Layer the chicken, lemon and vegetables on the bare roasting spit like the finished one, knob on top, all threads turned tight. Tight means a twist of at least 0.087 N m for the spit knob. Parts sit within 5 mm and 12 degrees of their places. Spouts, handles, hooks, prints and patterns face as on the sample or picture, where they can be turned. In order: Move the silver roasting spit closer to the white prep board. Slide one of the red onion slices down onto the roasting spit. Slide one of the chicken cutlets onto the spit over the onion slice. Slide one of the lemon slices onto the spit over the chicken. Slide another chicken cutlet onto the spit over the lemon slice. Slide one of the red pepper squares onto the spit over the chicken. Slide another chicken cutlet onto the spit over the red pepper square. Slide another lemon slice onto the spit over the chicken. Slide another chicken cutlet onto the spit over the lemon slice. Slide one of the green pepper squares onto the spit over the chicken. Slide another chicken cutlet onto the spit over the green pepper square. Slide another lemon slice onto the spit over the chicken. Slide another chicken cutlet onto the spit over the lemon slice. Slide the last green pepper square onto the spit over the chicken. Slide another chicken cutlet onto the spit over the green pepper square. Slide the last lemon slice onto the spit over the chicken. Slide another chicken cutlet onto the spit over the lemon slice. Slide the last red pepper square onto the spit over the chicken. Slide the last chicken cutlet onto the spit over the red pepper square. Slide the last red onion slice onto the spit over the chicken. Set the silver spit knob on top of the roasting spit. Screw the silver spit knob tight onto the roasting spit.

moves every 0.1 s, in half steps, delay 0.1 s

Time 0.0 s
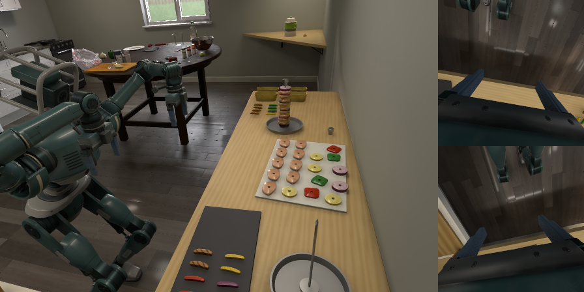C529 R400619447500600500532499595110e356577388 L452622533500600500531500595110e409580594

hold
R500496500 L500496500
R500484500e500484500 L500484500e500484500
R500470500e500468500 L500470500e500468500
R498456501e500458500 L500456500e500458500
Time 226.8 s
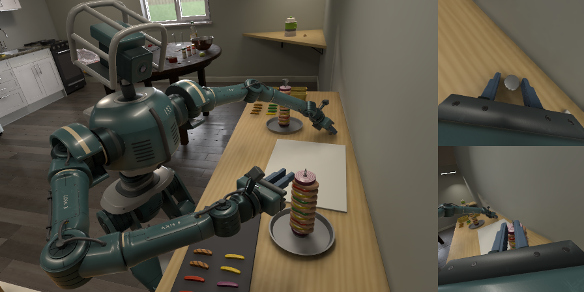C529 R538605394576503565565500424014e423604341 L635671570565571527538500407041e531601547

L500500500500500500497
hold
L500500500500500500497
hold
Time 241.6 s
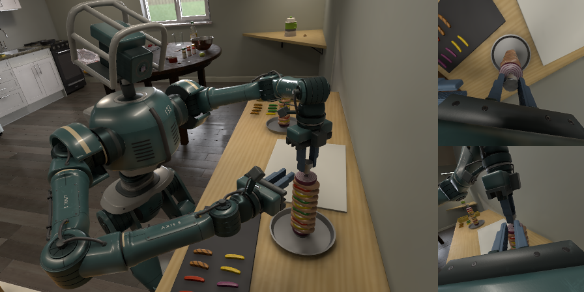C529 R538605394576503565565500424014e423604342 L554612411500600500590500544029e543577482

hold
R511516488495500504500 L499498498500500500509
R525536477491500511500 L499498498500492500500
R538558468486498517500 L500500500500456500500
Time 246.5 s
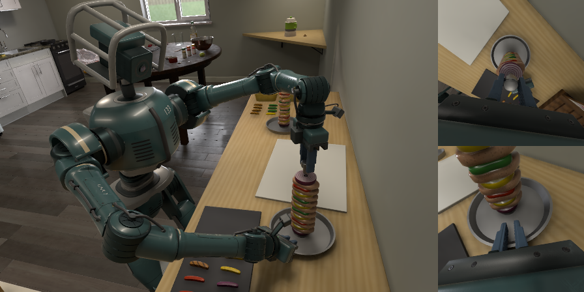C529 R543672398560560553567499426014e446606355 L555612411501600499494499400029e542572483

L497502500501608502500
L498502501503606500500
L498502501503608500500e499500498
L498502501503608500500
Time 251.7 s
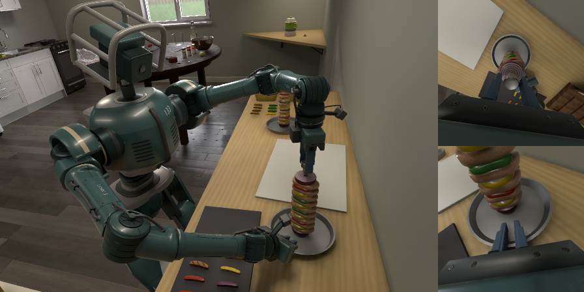C529 R543672398560560553567499426014e446606355 L554612411500600500520500402038e541571483

L502500499500392500500
L502502499500394500500
L502502499500394500500
L502502499500400500500
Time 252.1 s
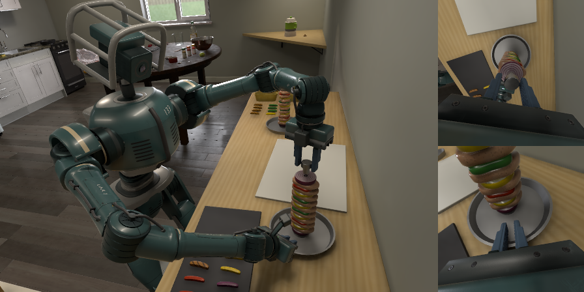C529 R543672398560560553567499426014e446606355 L554612411500600500584500446038e541569483

L503502497500438500500
L503502497500478500500
hold
hold
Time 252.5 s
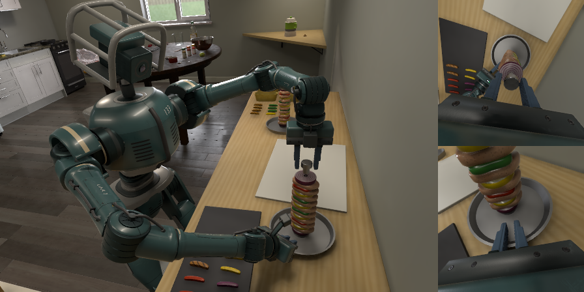C529 R543672398560560553567499426014e446606355 L554612411500600500598500481038e541568483

hold
hold
hold
L504504499
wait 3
L502502499500500500497
L502504499500500500496
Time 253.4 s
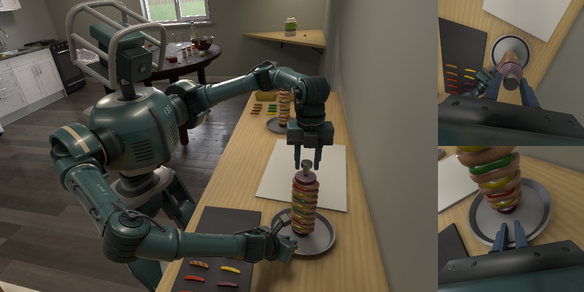C529 R543672398560560553567499426014e446606355 L554612411500600500598500481037e541568483

hold
L503504500500506500497
L503502500500544500500
L502502499501584502497
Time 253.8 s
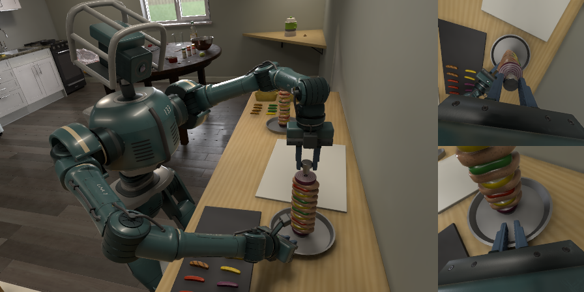C529 R543672398560560553567499426014e446606355 L554613411501600500597499475031e541568483

L502502499501602502500
L502502499500606500500
L502502499500608500500
L502502499501606502500
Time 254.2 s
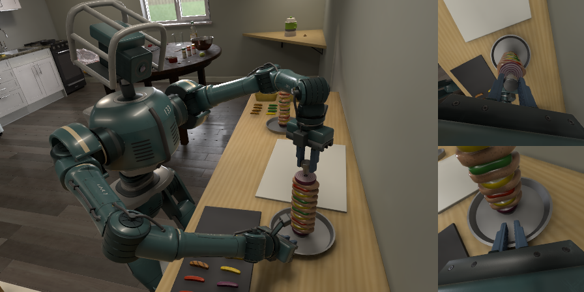C529 R543672398560560553567499426014e446606355 L554613411501600500544500410029e542571483

L502502499501604502500
L502502499500606500500
L502502499500608500500e500500500
L502500499501606502500
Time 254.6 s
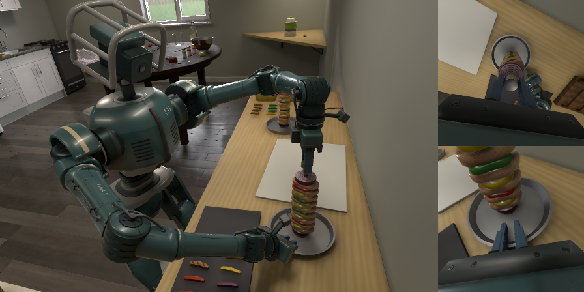C529 R543672398560560553567499426014e446606355 L554613411501600500467500406029e542572483

L502500499501606502500
L502500499500606500500
L502500499500606500500
L502500499500606500500
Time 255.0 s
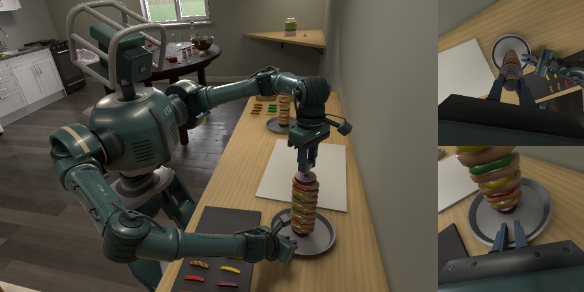C529 R543672398560560553567499426014e446606355 L554613411500600500414500449029e542573483

L502500499500606500500
L503500500500606500500
L503500500500606500500
L503500500500606500500
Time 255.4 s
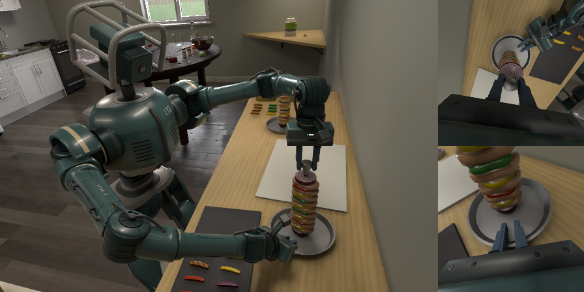C529 R543672398560560553567499426014e446606355 L554613411500600500406500535029e542575482

L503500500500606500500
L503500500500606500500
L503500500500606500500
L503500500502606499500e499496498
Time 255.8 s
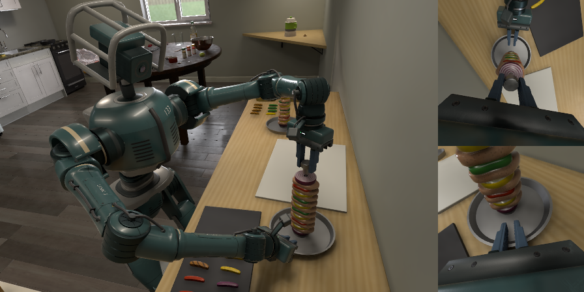C529 R543672398560560553567499426014e446606355 L554613411500600500460500592029e543577482

L503500500502606499500
L504500499500606500500
L504500499501606502500
L503500497500604500500
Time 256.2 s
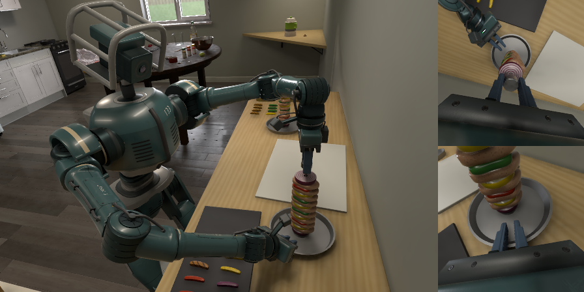C529 R543672398560560553567499426014e446606355 L554613411500600500538500593029e543577482

L503500497500606500500
L503500497500600500500
L503500497500560500500
L503500497500520500500
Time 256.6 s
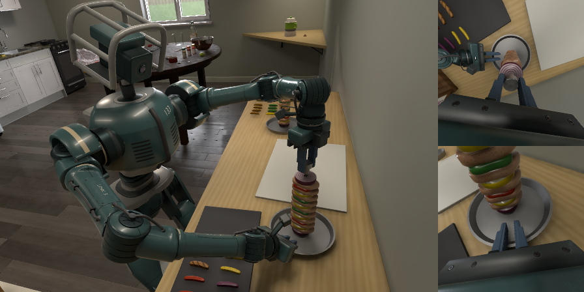C529 R543672398560560553567499426014e446606355 L554613411500600500585500552029e543578482

hold
hold
L503500497499500498509
hold
L502500499
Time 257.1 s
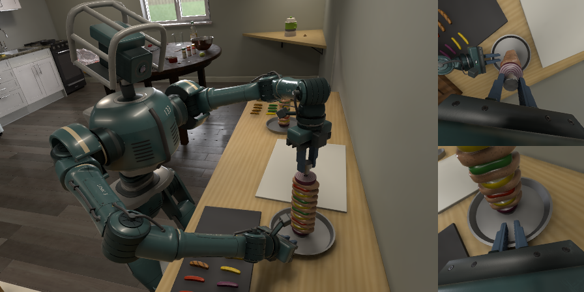C529 R543672398560560553567499426014e446606355 L554612411500600500587500549036e543578482

hold
L502502499501476502500
L502502499501432502500
L502502499500402500500
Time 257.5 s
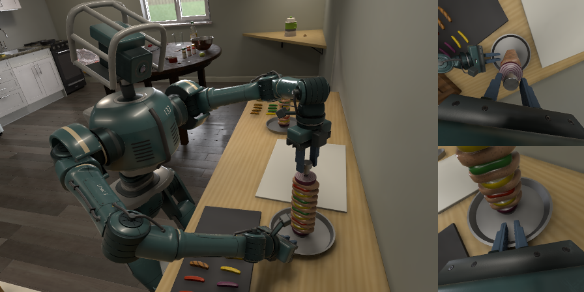C529 R543672398560560553567499426014e446606355 L554612411500600500579500561038e543577481

L502502499500396500500
L502502499500394500500e498488501
L502502499500392500500
L502500499500394500500
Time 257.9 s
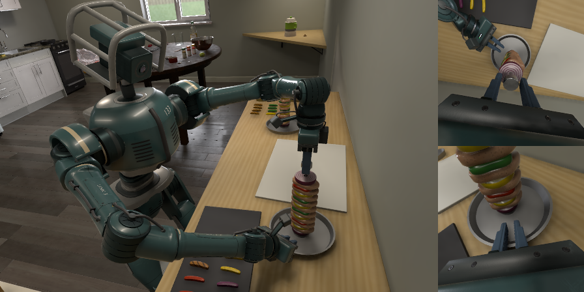C529 R543672398560560553567499426014e446606355 L554612411500600500513500599038e542576482

L502502499500394500500
L503502497500394500500
L502502499500394500500
L503502500500392500500
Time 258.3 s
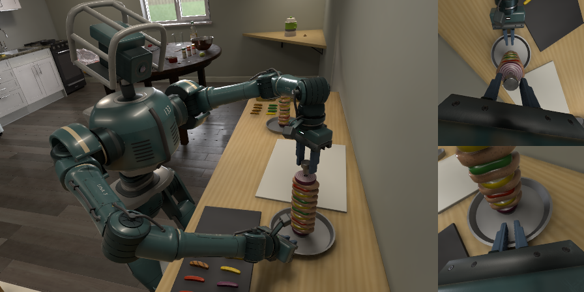C529 R543672398560560553567499426014e446606355 L554612411500600500446500584038e542575482

L503502500500394500500
L503502497498394501500
L503500497499394498500
L503500500500394500500
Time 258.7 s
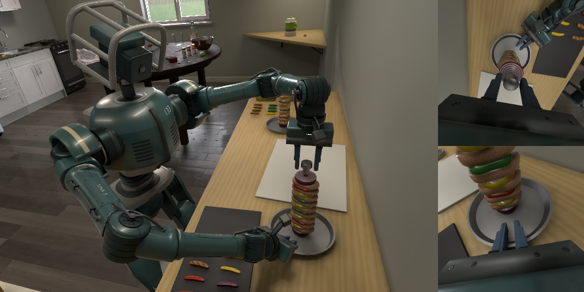C529 R543672398560560553567499426014e446606355 L554612411500600500401500510038e542574482

L500502500500392500500
L502502499500394500500
L502502499500394500500e498490504
L502502499500392500500
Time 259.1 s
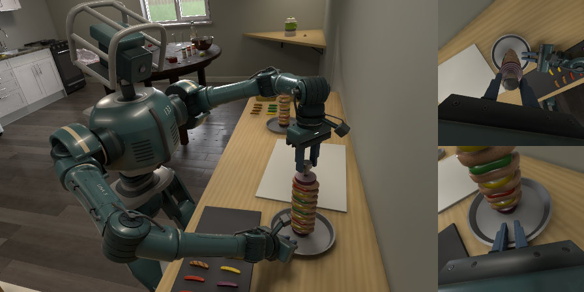C529 R543672398560560553567499426014e446606355 L554612411500600500423500436038e542573483

L503502500500392500500
L502502499500394500500
L503502497500394500500
L502502499500394500500
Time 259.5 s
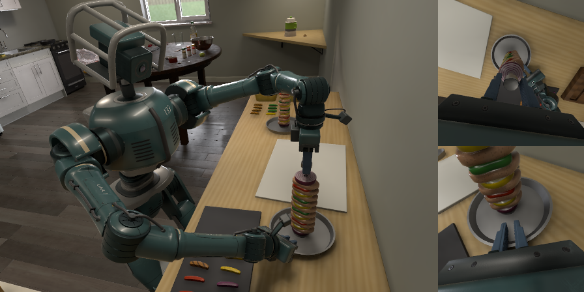C529 R543672398560560553567499426014e446606355 L554612411500600500493500400038e542572483

L503502500500392500500
L503502500500394500500e497488503
L502500499498394501500
L502500499500394500500
